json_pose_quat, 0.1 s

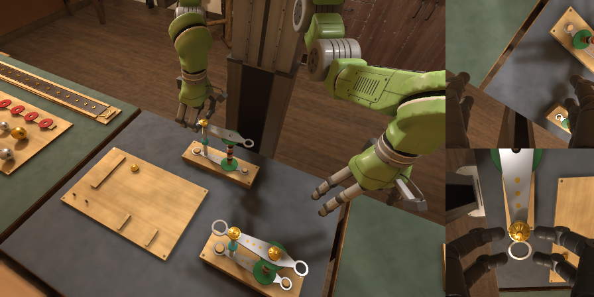R 334 -34 1033, 0 0 -100, 100 -2 0, 33, tips 18 -24 131, 18 24 130, -18 24 130, -18 -24 130. L 421 395 1081, 0 0 -100, 59 -81 0, 126, tips 18 74 147, 18 -74 147, -18 -74 147, -18 74 147. Base. Camera 768 258 1540, -57 -28 -77, -45 89 1
{"right": {"position": [0.334, -0.034, 1.033], "rotation": [0.001, -0.714, -0.700, -0.001], "gripper": 0.033, "thumb": [0.018, -0.024, 0.131], "index": [0.018, 0.024, 0.130], "middle": [-0.018, 0.024, 0.130], "ring": [-0.018, -0.024, 0.130]}, "left": {"position": [0.421, 0.395, 1.081], "rotation": [0.000, 0.951, 0.310, -0.001], "gripper": 0.126, "thumb": [0.018, 0.074, 0.147], "index": [0.018, -0.074, 0.147], "middle": [-0.018, -0.074, 0.147], "ring": [-0.018, 0.074, 0.147]}, "base": [0.000, 0.000, 0.000]}

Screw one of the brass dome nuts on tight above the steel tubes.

{"right": {"position": [0.342, -0.032, 1.033], "rotation": [0.001, -0.523, -0.852, 0.000], "gripper": 0.032, "middle": [-0.018, 0.023, 0.130]}}
